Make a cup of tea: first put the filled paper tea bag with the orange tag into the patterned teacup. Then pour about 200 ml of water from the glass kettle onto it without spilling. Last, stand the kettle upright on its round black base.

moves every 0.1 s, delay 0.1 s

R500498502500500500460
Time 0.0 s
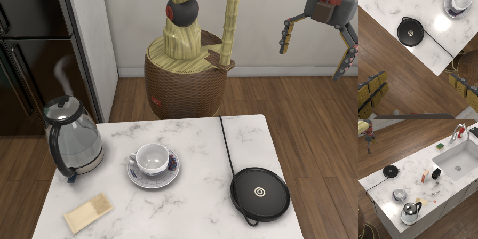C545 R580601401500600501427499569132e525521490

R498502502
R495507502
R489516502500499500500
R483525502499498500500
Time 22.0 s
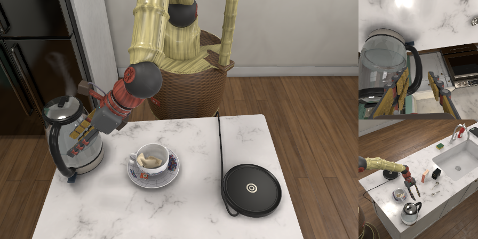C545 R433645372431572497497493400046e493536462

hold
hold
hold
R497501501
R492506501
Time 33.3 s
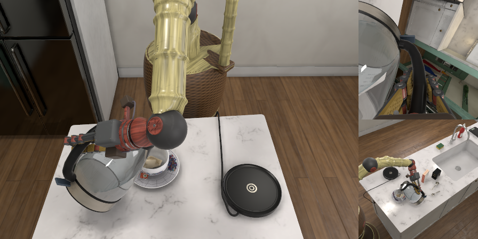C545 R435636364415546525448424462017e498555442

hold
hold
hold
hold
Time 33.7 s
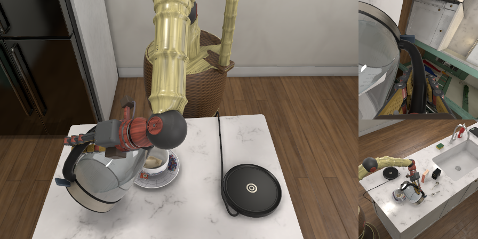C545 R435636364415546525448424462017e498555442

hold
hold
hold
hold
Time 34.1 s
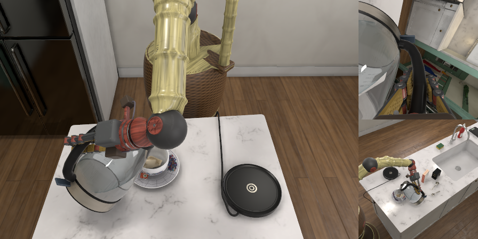C545 R435636364415546525448424462017e498555442

hold
hold
R500495505500499497500
R499496507
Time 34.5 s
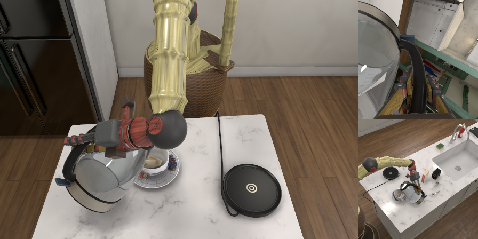C545 R435636364415546524448424462017e498555442

R500496507500499498500
R503495505499500498500
R505494504498500499500
R505493504498500500500
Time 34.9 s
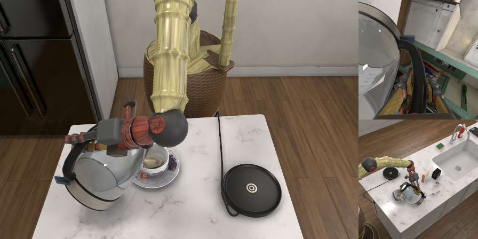C545 R435637366413544523451422462017e499554444

R504493504498500500500
R504493504498501500500
R504493504498501500500
R505492504498500501500
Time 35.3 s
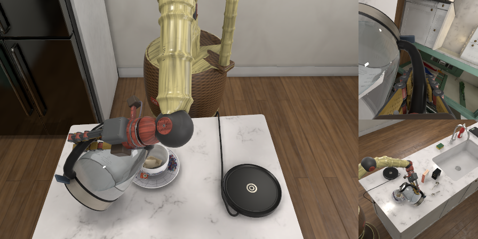C545 R436636367411540521455418465017e500554444

R505492504498500500500
R505492504498500499500
R503492503498500499500
R503493503498500500500
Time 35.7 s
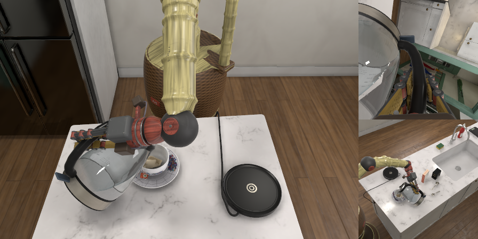C545 R438635368409537520459415468017e501553445

R503494503
R503495504499500499500
R503494504498500499500
R503493504498501500500
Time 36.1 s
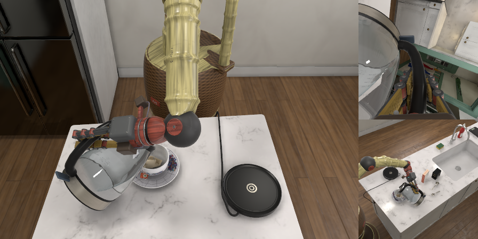C545 R438635368408534519461413469017e502553445

R503492503
R503493502499500499500
R503494502498500500500
R503495503498500500500
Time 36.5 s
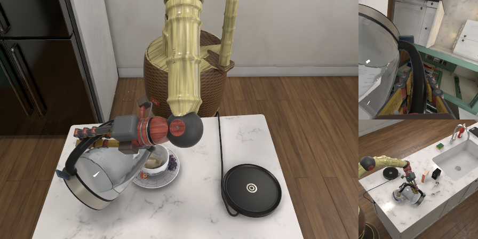C545 R439635369407532519464411471017e502554445

R503494503
R503493503499500498500
hold
R502494503499500499500
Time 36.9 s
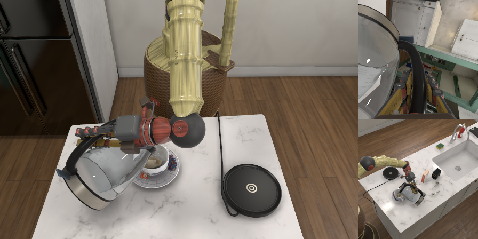C545 R440635369406530519466410472017e503554445

hold
hold
R501494502499500498500
hold
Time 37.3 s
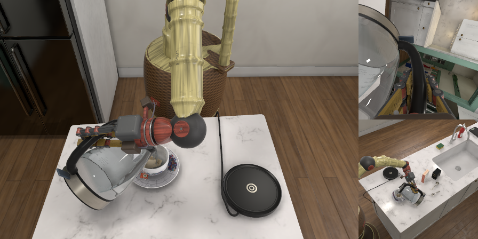C545 R440635369406529518467410472017e503554445

hold
hold
hold
R501494502499500499500
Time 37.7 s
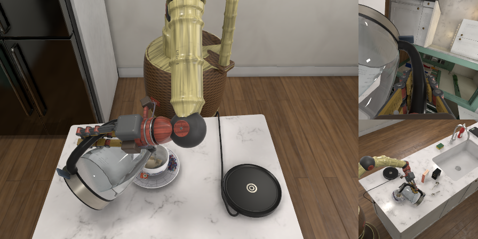C545 R440634369406529518467410473017e503554445

hold
R502494503
hold
R502493503499500498500
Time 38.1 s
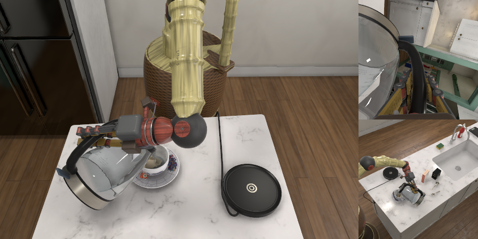C545 R440634369406528518467409473017e504554445

R502494502499500499500
R502494502
R501495502499500499500
R501494502
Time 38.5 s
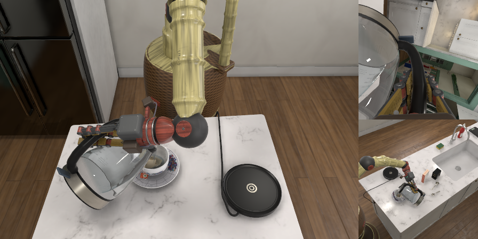C545 R441634370406528518468409473017e504554445

R501494503
R502494503499500498500
R502495503498500499500
hold
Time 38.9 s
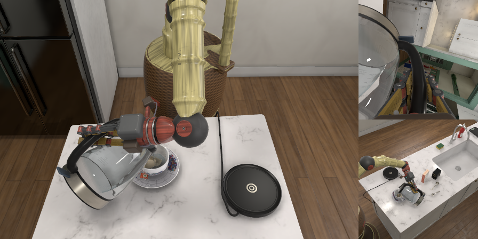C545 R441634370405527518469409474017e504554445

R502495502
R502494502499500499500
hold
hold
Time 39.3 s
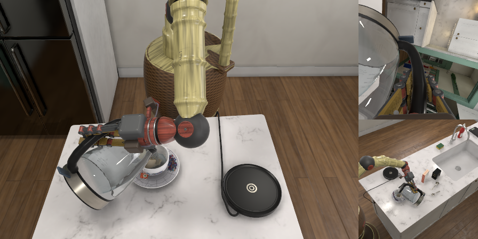C545 R441634370405526517470408475017e504554445

hold
hold
hold
R501494503499500499500
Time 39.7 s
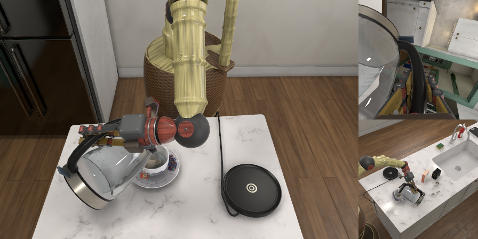C545 R441634370405526517470408475017e504554445

R502494503
R502494503499500499500
R502494502
R501494502498500499500
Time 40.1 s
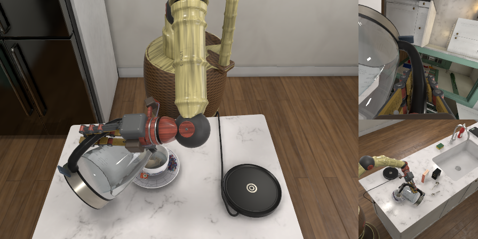C545 R442634370405525517471408475017e505554445

hold
R501494502
R502494502
R502494502499500499500
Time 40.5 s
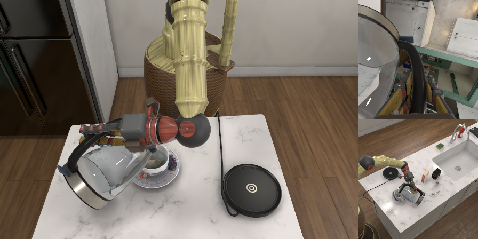C545 R442634370405525517471407476017e505554445

hold
hold
R501494502499501499500
hold
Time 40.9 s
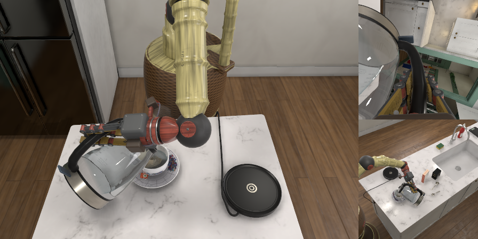C545 R442634370405525517472407476017e505554445

R501494502499500499500
R501495503
hold
hold
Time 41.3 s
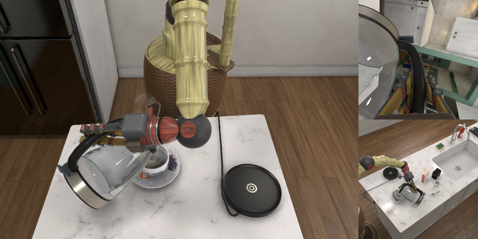C545 R442634371404524517472407476017e505554445

hold
R501494502499500499500
R502494502498500500500
hold
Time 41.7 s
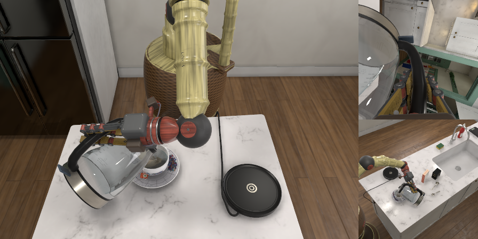C545 R442633371404524517473407476017e505554445

R502494503
hold
R500495501500500498500
R497497499501500496500
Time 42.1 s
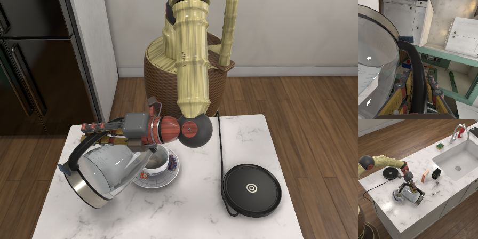C545 R442633371404523517473407477017e505554445

R494498497502500493500
R491498496503500491500
R490499496505500489500
R490499496506499489500
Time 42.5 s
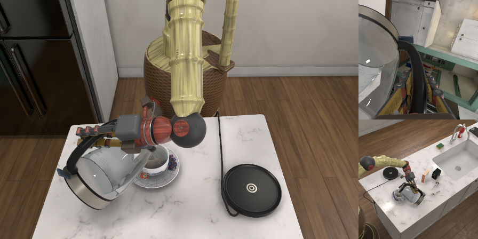C545 R439635369407531519464411471017e503554445

R491499495505499489500
R493499497504500489500
R495497497504500490500
R497495498503499492500
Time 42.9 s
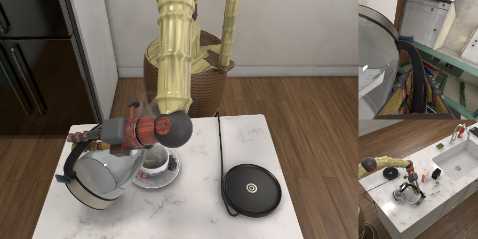C545 R436636366412542522453420464017e500554444

R497495500503499493500
R498495501502500494500
R499494501
hold
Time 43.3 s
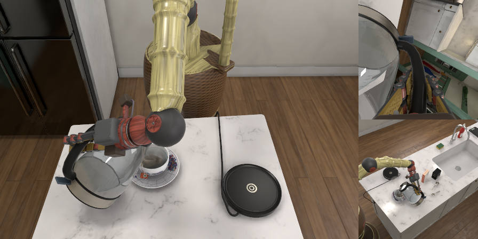C545 R434637366414546523448424461017e498554443

R502494502501500496500
R502495502
hold
hold
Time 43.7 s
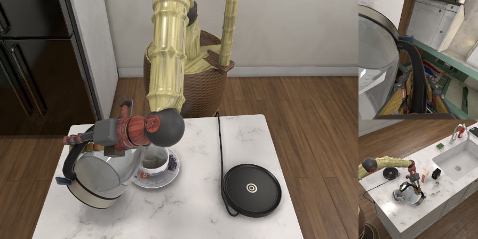C545 R434637365415547524448425460017e498554443

hold
R502492502
R502489502501500496500
R503484502
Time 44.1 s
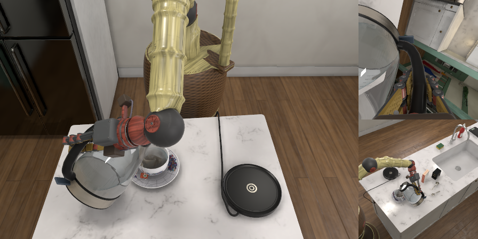C545 R434636365415546524448424460017e498554443

R504480502500499496500
R507477500500498497500
R511475499501496497500
R516472496502494496500
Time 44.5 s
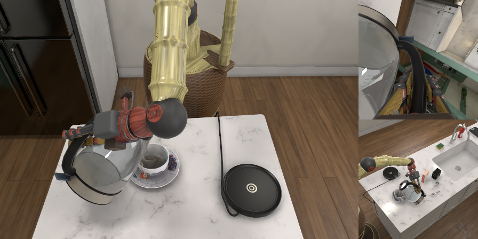C545 R436630365414547522449425459017e498551445

R520471495502492496500
R525473494502491496500
R529475494502490496500
R532478493502489496500
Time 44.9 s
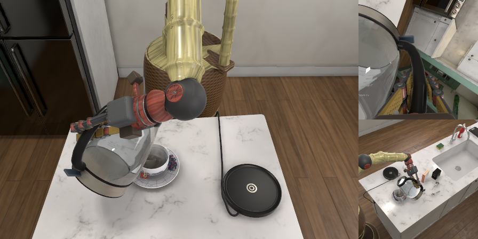C545 R444621362413547512453427451017e502545451

R533480492502488496500
R534483493503488496500
R535484494503488496500
R536487495504488496500
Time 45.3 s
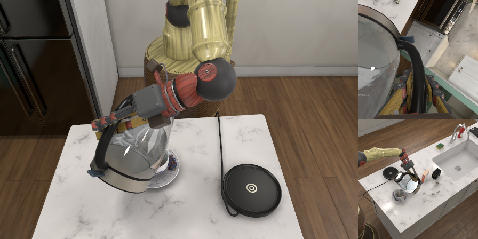C545 R458615358412548498462428442017e508540457

R536489495504489496500
R536492496504489496500
R537493496504488496500
R537495497504488496500
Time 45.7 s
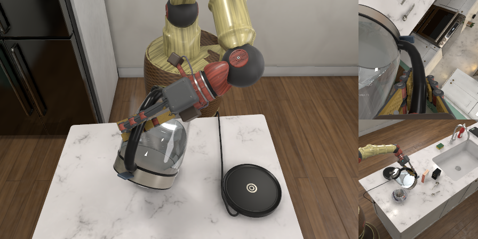C545 R473613355415549484472430434017e513537462

R537497498504488497500
R537499499504488497500
R537501500505488497500
R536501501506488496500
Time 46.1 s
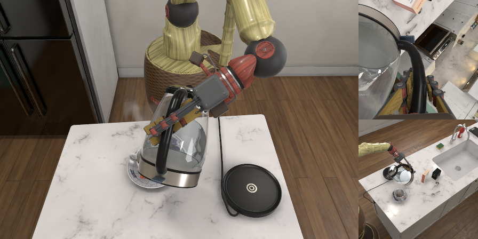C545 R488615354419551470484432429017e518534467

R536502501505488497500
R536503502505488497500
R536504503505489497500
R537504503506488497500
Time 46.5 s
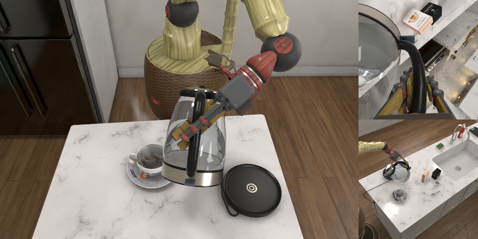C545 R502618353425552459495434425017e521533471

R537504504506488497500
R536505506506488498500
R535503506506488498500
R535504507506488498500
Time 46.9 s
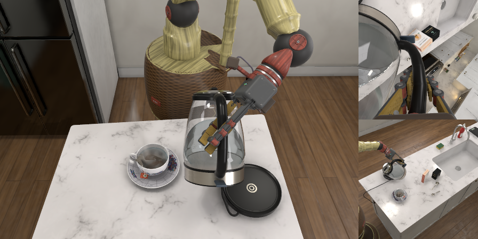C545 R519622354436555447509436424017e525532475

R536504507506488498500
R536503508506488498500
R536502509506488499500
R535501510506489499500
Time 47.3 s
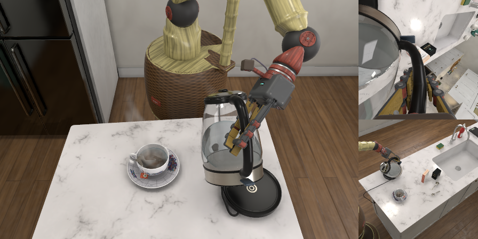C545 R532626355445557439520438424017e527531479

R534501511506489499500
R531502510506490499500
R526504509506491499500
R520506507506493500500
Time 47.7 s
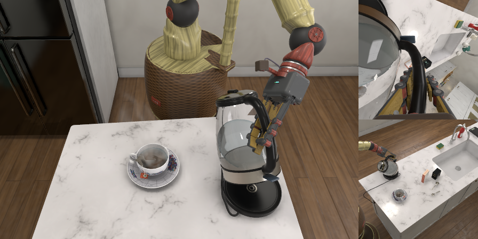C545 R548629359458559432532439427017e529530482

R514506506505495500500
R508506506505497501500
R504506505
R501503505
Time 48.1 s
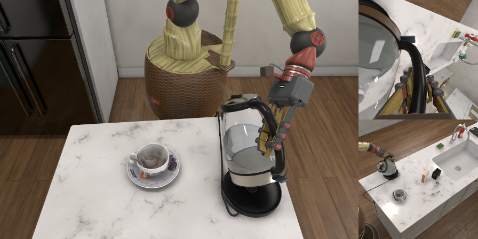C545 R553634360463560429537440429017e531531482

R500500504506500501500
hold
R499494504505500501500
hold
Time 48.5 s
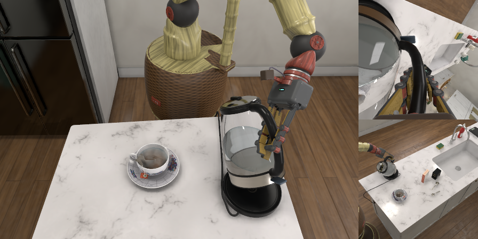C545 R553636360462561430538441428017e532532481

R500495504505500502500
R500495503506500503500
hold
hold
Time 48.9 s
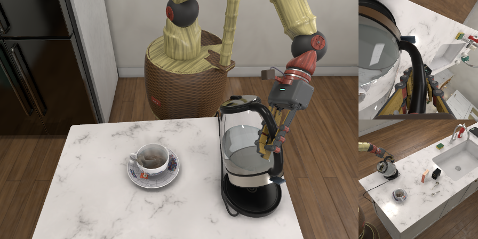C545 R553636360461561431539443428017e532532481

R500495504505500501500
hold
R499494504
R498496504
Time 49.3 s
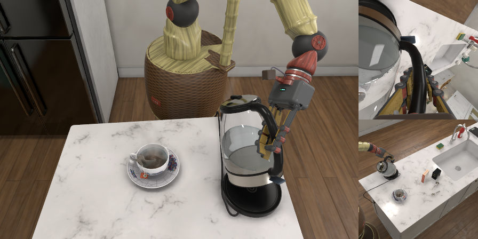C545 R553636360461562432539444427017e532532480

R497498505504501502500
R496500505505501503500
R497501504
R497501504
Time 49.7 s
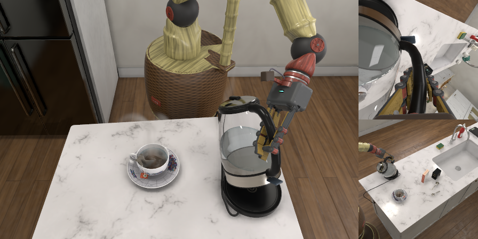C545 R552638360460561432539444427017e533533480

R498501503
R500500502506501502500
R503501498508501503500
R506502493510500504500
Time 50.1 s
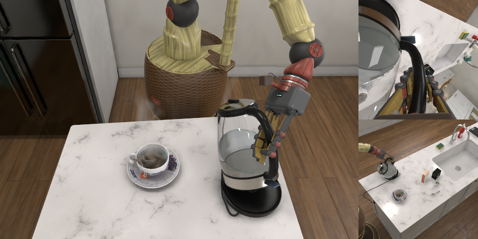C545 R552641360459562433539446426017e533534478

R507503489511500504500
R507505487512500505500
R507506487513499506500
R507508487513499506500
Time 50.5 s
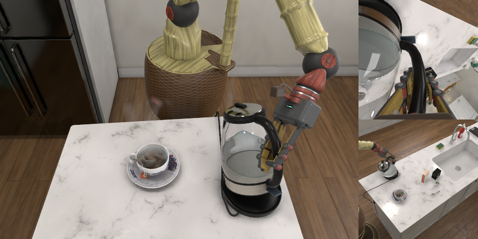C545 R555644355456566439541455421017e538539471

R507509488513500505500
R507510488513500505500
R507511488513499506500
R507512489513499506500
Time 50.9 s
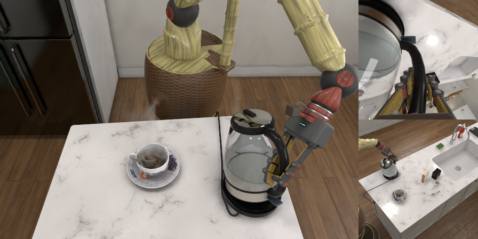C545 R558651347450571451544473415017e543547461

R506514490512499505500
R505514491512499505500
R504513493511499504500
R504512495509499504500
